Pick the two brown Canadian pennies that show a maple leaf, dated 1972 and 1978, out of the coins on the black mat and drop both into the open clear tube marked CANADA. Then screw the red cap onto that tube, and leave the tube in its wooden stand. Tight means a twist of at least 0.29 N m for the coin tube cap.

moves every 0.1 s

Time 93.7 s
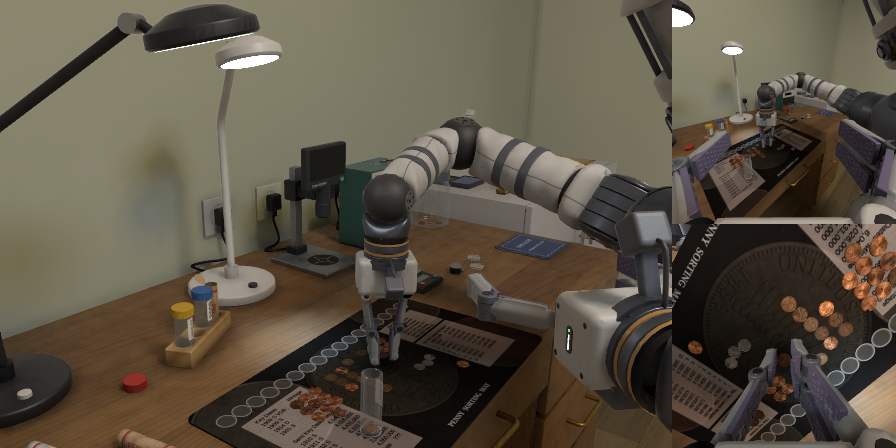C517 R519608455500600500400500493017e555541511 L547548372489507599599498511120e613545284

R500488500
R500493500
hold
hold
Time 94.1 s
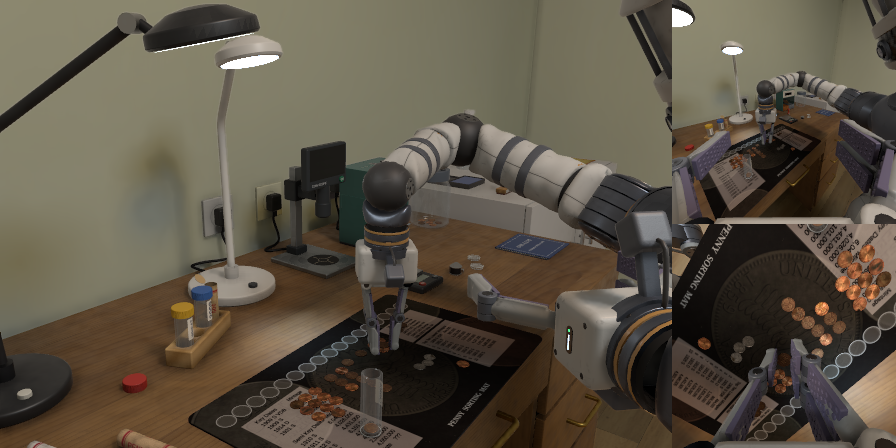C517 R519605455500600500400500493017e555540511 L547548372489507599599498511120e613545284

hold
R499496494500506500500
R497491487500513500500
R495485480500521500500
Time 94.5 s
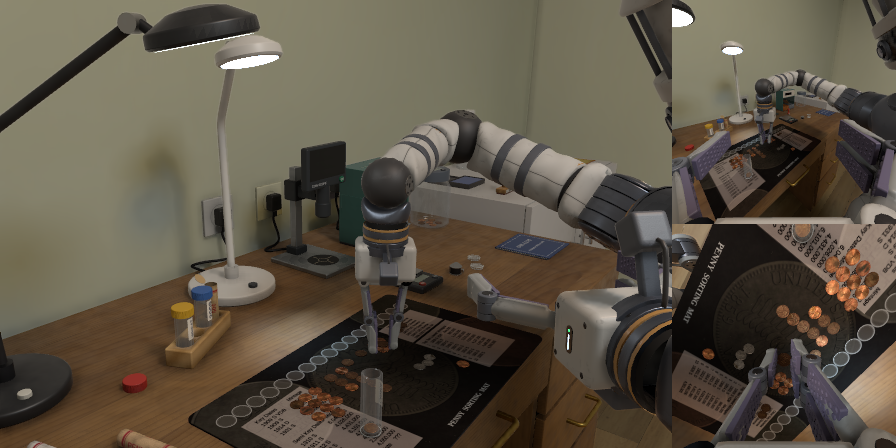C517 R518602451500600500400500506017e554538509 L547548372489507599599498511120e613545284

R494481475500526500500
R494478471500529500500
R494478470499530501500
R494479470499530501500
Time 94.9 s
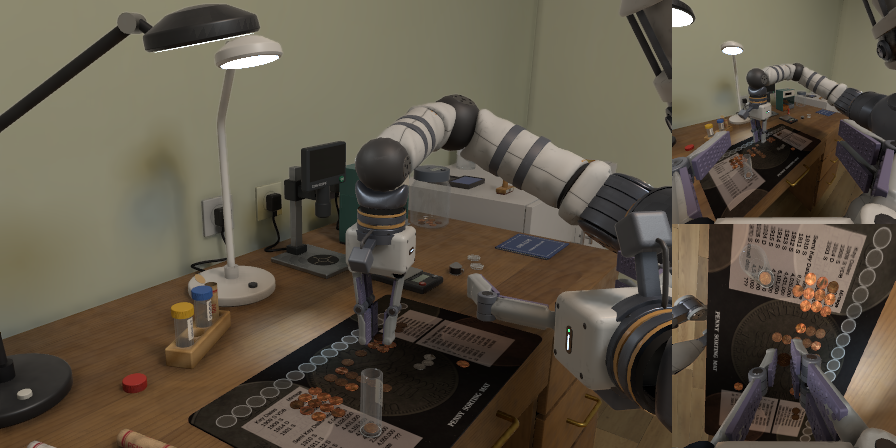C517 R516593439500600500411500546017e549531499 L547548372489507599599498511120e613545284

R494482470499530500500
R493485469500530500500
R493489466500530500500
R492493464499530501500
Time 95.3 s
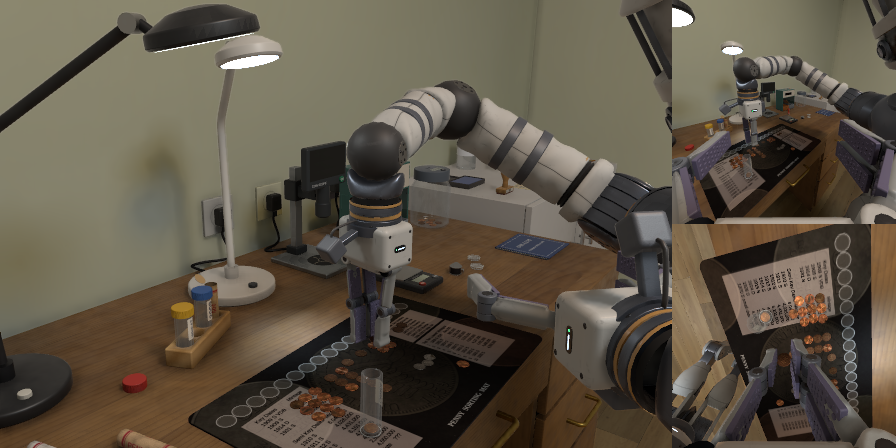C517 R513587426501600501439500579017e545525486 L547548372489507599599498511120e613545284

R492498464499529501500
R494502470499523500500
R495506478499516500500
R497509489499509501500
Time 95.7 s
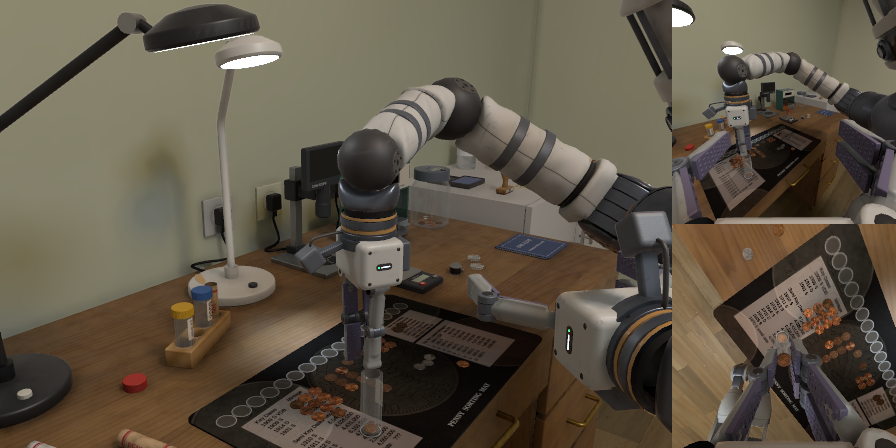C517 R511588415501600500464500593017e542523474 L547548372489507599599498511120e613545284

R499511496
R500508500
hold
hold
hold
